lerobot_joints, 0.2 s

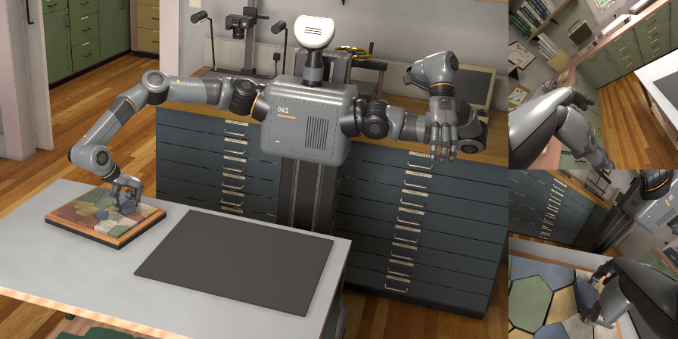R joints 72 84 -101 65 -49 98 25, 443 -458 55, -2 -1 -100, -77 63 1, 27, tips 17 16 123, 26 73 125, 6 45 64, -14 43 56. L joints -14 84 64 134 91 -108 48, 371 401 384, 0 0 -100, -96 -29 0, 96, tips 17 13 122, 29 -106 123, 6 -107 125, -18 -107 121. Torso joints 606. Base. Camera 1947 373 990, -87 -25 -42, -30 95 6
{"right_j1.pos": 72.1, "right_j2.pos": 84.4, "right_j3.pos": -101.5, "right_j4.pos": 65.2, "right_j5.pos": -49.4, "right_j6.pos": 98.3, "right_j7.pos": 25.4, "right_grip.pos": 28, "right_thumb_x.pos": 16.6, "right_thumb_y.pos": 15.6, "right_thumb_z.pos": 123.5, "right_index_x.pos": 25.9, "right_index_y.pos": 73.4, "right_index_z.pos": 125.1, "right_middle_x.pos": 5.6, "right_middle_y.pos": 45.0, "right_middle_z.pos": 63.5, "right_ring_x.pos": -13.5, "right_ring_y.pos": 42.5, "right_ring_z.pos": 56.3, "left_j1.pos": -13.7, "left_j2.pos": 83.7, "left_j3.pos": 64.0, "left_j4.pos": 133.8, "left_j5.pos": 91.2, "left_j6.pos": -107.8, "left_j7.pos": 48.4, "left_grip.pos": 100, "left_thumb_x.pos": 16.9, "left_thumb_y.pos": 12.7, "left_thumb_z.pos": 122.0, "left_index_x.pos": 29.1, "left_index_y.pos": -106.0, "left_index_z.pos": 123.5, "left_middle_x.pos": 5.6, "left_middle_y.pos": -106.9, "left_middle_z.pos": 124.6, "left_ring_x.pos": -18.0, "left_ring_y.pos": -107.0, "left_ring_z.pos": 121.0, "t1.pos": 605.5, "forward.pos": 0.0, "left.pos": 0.0, "turn_left.pos": 0.0}

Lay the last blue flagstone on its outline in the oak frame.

{"right_j1.pos": 73.4, "right_j2.pos": 84.4, "right_j3.pos": -103.7, "right_j4.pos": 65.3, "right_j5.pos": -48.5, "right_j6.pos": 97.7, "right_j7.pos": 24.9, "right_grip.pos": 12, "right_thumb_x.pos": 19.6, "right_thumb_y.pos": 23.6, "right_thumb_z.pos": 122.5, "right_index_x.pos": 24.9, "right_index_y.pos": 64.3, "right_index_z.pos": 122.9, "right_middle_x.pos": 5.6, "right_middle_y.pos": 45.1, "right_middle_z.pos": 63.5, "right_ring_x.pos": -13.4, "right_ring_y.pos": 42.6, "right_ring_z.pos": 56.2, "left_j1.pos": -13.7, "left_j2.pos": 83.7, "left_j3.pos": 64.0, "left_j4.pos": 133.8, "left_j5.pos": 91.2, "left_j6.pos": -107.9, "left_j7.pos": 48.4, "left_grip.pos": 100, "left_thumb_x.pos": 16.8, "left_thumb_y.pos": 12.6, "left_thumb_z.pos": 122.0, "left_index_x.pos": 29.1, "left_index_y.pos": -106.0, "left_index_z.pos": 123.5, "left_middle_x.pos": 5.6, "left_middle_y.pos": -106.9, "left_middle_z.pos": 124.6, "left_ring_x.pos": -18.0, "left_ring_y.pos": -107.0, "left_ring_z.pos": 121.0, "t1.pos": 605.5, "forward.pos": 0.0, "left.pos": 0.0, "turn_left.pos": 0.0}
